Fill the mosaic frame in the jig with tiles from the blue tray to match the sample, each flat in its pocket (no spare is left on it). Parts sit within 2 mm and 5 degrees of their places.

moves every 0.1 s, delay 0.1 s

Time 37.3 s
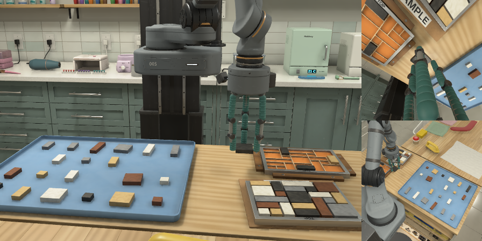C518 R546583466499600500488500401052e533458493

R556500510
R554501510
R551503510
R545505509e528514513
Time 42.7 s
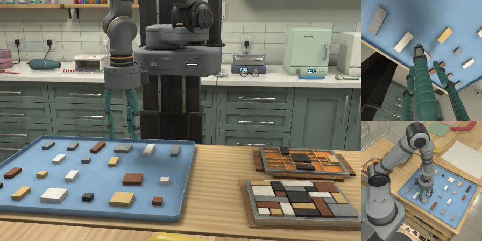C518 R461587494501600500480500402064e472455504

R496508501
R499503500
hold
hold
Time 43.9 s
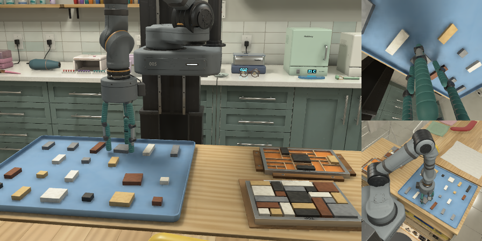C518 R459595495500600500480500402064e467463501

R500500500500500500460
R500500500500500500460
R500500500500500500460
R500500500500500500460
R500500500500500500460
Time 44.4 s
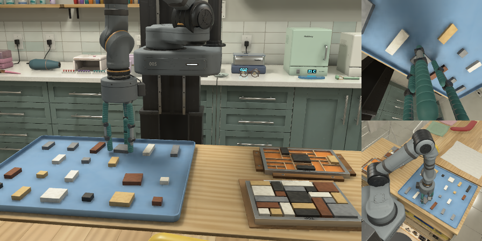C518 R459595495500600500480500402054e467463501

R500500500500500500490
R500500500500500500490
R500500500500500500490
hold
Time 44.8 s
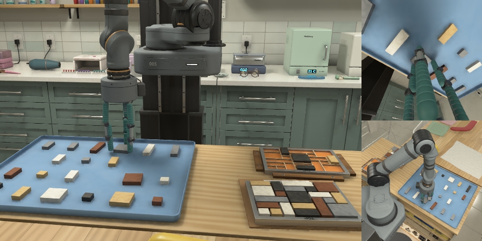C518 R459595495500600500480500402052e467463501

hold
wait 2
R500491500
R503482500500501500500
R513476497500506500500
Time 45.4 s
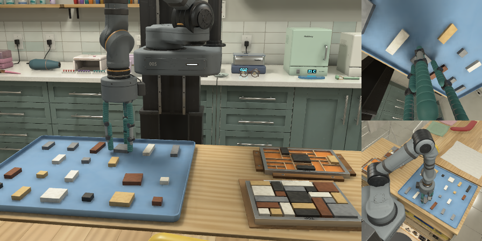C518 R459592494500600500479500402052e468459502

R526475494500510500500
R541481490500513500500
R551490487500515500500
R554496486500515499500e548500501
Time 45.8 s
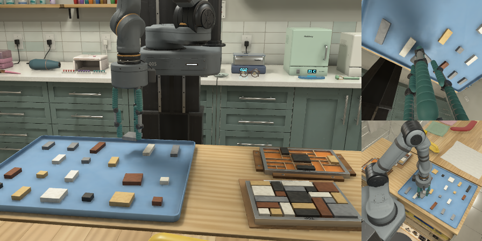C518 R469584492499600500466500406052e480453504

R555499486499516499500
R555500487499516499500
R555500486499516499500
R555500485500515499500
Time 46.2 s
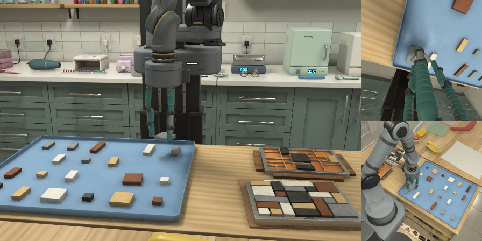C518 R493583487499600500445500416052e501453504

R556500485500516499500
R556500486499516499500
R555500487499516499500
R555499486499516499500
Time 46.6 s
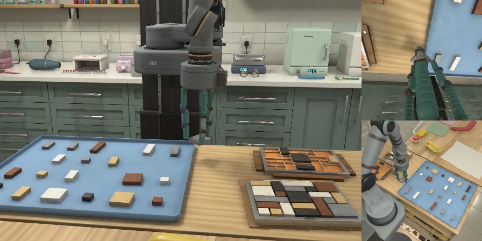C518 R517583481499600500427500432052e519455503

R555500485499515499500e535509504
R555500485499515499500e534513504
R555500486500516499500
R555499486499516499500
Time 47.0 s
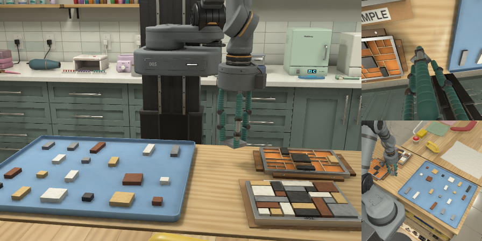C518 R541583475499600500413499450052e535459505

R554500485499515499500
R554500485499515499500
R554500485499516499500
R555500485499516498500
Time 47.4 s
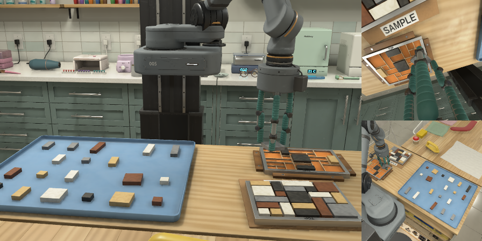C518 R564583469499600501404499472052e549465505

R554501486499516498500
R549503486499516499500
R544506487499515499500
R533510490499513499500
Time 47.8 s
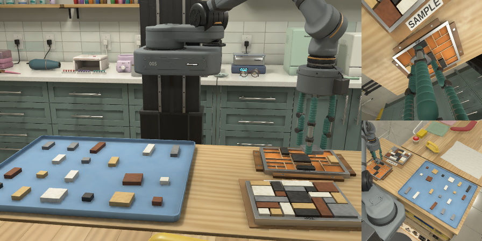C518 R588583464499600501400499497052e561475503

R523512493499510498500
R511511496499506498500
R503510497499503499500
R499507498
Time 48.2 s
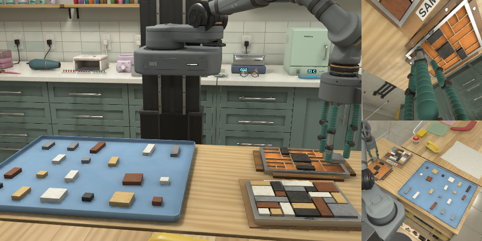C518 R599588461499600500401499512052e566485501

R499504499
hold
R500501500
hold
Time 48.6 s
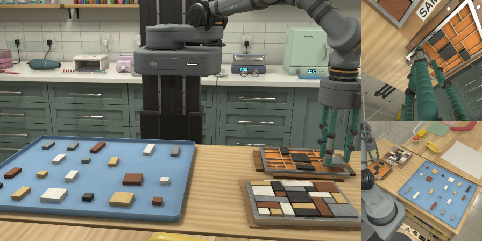C518 R599590461500600500401500513052e567486500

hold
R500502499
R500504499
R500506499
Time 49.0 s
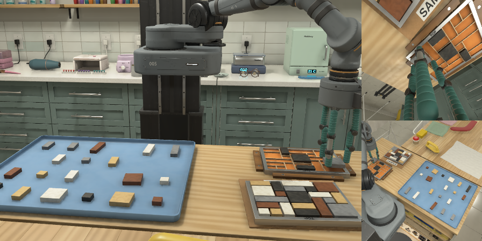C518 R599591461500600500401500513052e567487500

R500506500
R500506500
R500506500
R500504500
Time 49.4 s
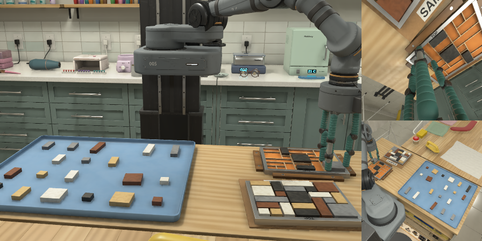C518 R599593460500600500401500513052e567489500

hold
hold
R500501500500500500510
R500501500500500500506
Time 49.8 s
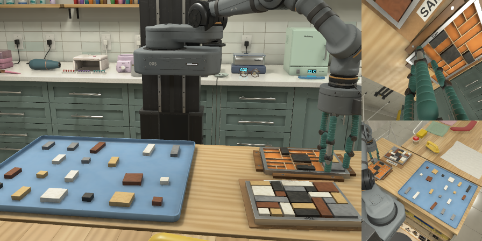C518 R599594460500600500401500513052e567489499

hold
hold
R500495500
R499487500
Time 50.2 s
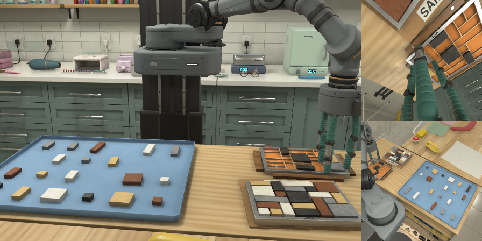C518 R599594460500600500401500513058e567489499

R492480499e494485504
R479476497e487478503
R465479495501501500487e479475500
R453487493
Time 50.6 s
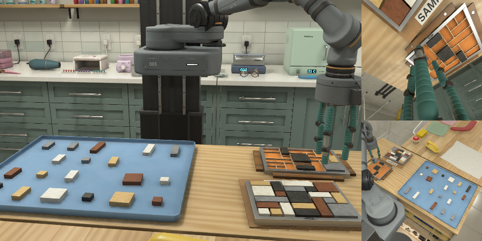C518 R593585460500600499401501513058e561480501

R445494491
R443498491500500501500
R444499491
R444500492
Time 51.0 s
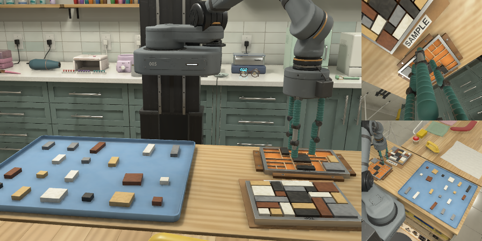C518 R572583456501600500401501513045e551473498

R444500491501501501500
R443500491
R444500491
R444500491e467497491
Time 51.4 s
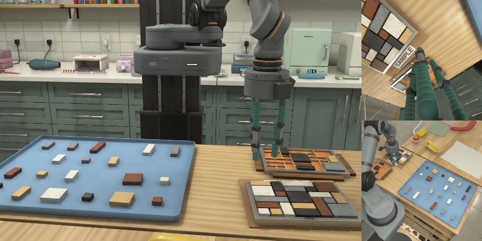C518 R548583452501600500401501514045e537469494

R444500491e467499493
R444500492
R444500491500501501500
R443500491
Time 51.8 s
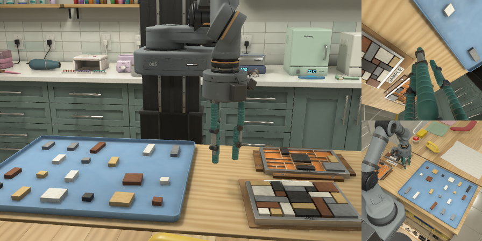C518 R524583448500600500401500514045e522468490

R444500491
R444500491
R444500492
R444500492500501500500
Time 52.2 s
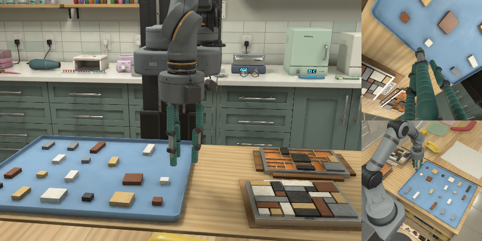C518 R496583443500600500401500515045e503468484

R444500491
R444500491e465510494
R444500491e465512494
R445500492e463510492
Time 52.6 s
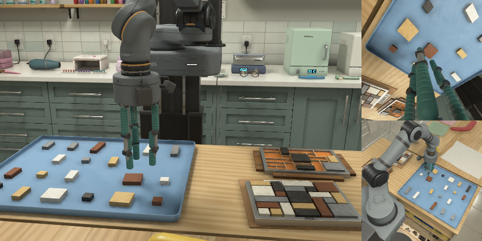C518 R472583439501600500401501515045e486472481

R444500491500501501500
R443500491
R444500491
R445500491
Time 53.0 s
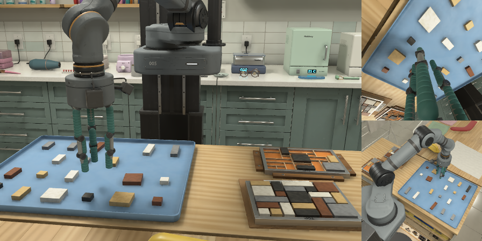C518 R448583435500600501401500516045e469476477

R444500491
R444501491
R448504492499501500500
R455508493
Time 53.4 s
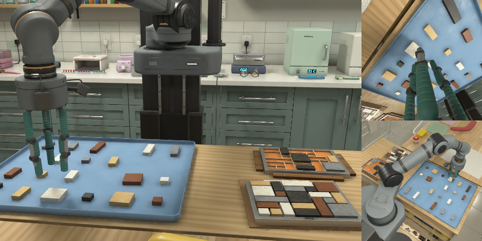C518 R427583432500600501401500516045e456482475

R466511495
R479514496
R490513497
R497509498
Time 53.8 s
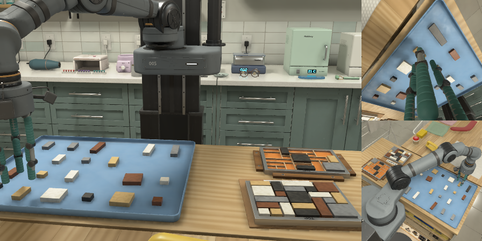C518 R411587430501600501401501517045e443492473

R499504499
hold
hold
hold
